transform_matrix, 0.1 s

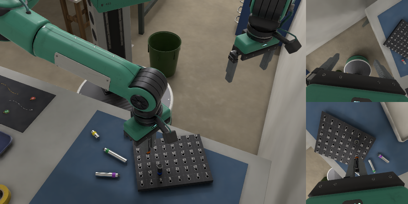R 724 -189 78, 1 0 -100, 29 -96 0, 12. L 680 137 179, 0 0 -100, 0 -100 0, 110. Camera 1106 -371 729, -59 30 -75, 44 90 1
right matrix: 0.955 0.295 0.014 0.724 0.295 -0.956 -0.001 -0.189 0.013 0.005 -1.000 0.078; gripper: 0.012
left matrix: 1.000 0.003 -0.002 0.680 0.003 -1.000 0.001 0.137 -0.002 -0.001 -1.000 0.179; gripper: 0.110

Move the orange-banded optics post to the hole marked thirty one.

right matrix: 0.956 0.295 0.005 0.726 0.295 -0.956 0.003 -0.189 0.006 -0.002 -1.000 0.074; gripper: 0.000
left matrix: 1.000 0.003 -0.003 0.680 0.003 -1.000 0.000 0.137 -0.003 0.000 -1.000 0.179
